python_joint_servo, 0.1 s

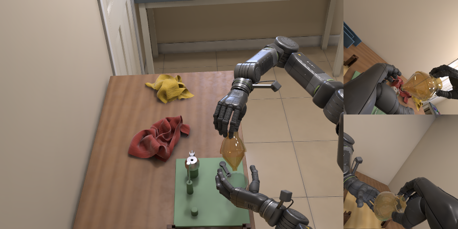R joints 121 76 -91 123 122 -27 -13, 452 -150 292, 35 57 -75, 45 60 66, 35, tips 16 22 124, 21 73 125, 3 71 125, -12 65 122, -28 67 109. L joints 113 38 -117 125 -37 -35 -139, 458 -69 213, -5 -100 2, -100 5 0, 84, tips 16 1 124, 21 -97 125, 4 -97 125, -12 -95 122, -27 -92 108. Torso joints 195. Camera 711 711 1164, -7 -75 -66, -98 16 -8
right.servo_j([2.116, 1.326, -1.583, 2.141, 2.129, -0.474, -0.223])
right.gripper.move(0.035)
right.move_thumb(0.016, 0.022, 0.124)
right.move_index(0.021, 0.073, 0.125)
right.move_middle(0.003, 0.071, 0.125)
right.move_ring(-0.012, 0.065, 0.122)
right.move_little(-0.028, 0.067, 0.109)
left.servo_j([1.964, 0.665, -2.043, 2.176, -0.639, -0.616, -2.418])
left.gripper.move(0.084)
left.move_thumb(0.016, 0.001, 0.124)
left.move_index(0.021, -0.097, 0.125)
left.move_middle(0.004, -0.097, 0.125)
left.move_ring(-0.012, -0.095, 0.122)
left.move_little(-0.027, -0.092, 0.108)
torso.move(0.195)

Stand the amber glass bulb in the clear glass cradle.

right.servo_j([2.344, 1.276, -1.754, 2.186, 1.881, -0.572, 0.069])
right.gripper.move(0.021)
right.move_thumb(0.018, 0.051, 0.115)
right.move_index(0.020, 0.053, 0.120)
right.move_middle(0.004, 0.060, 0.122)
left.servo_j([1.968, 0.688, -2.094, 2.143, -0.714, -0.482, -2.439])
left.gripper.move(0.093)
left.move_thumb(0.015, 0.007, 0.124)
left.move_index(0.021, -0.100, 0.125)
left.move_middle(0.004, -0.101, 0.125)
left.move_ring(-0.012, -0.101, 0.122)
left.move_little(-0.028, -0.099, 0.105)
torso.move(0.192)
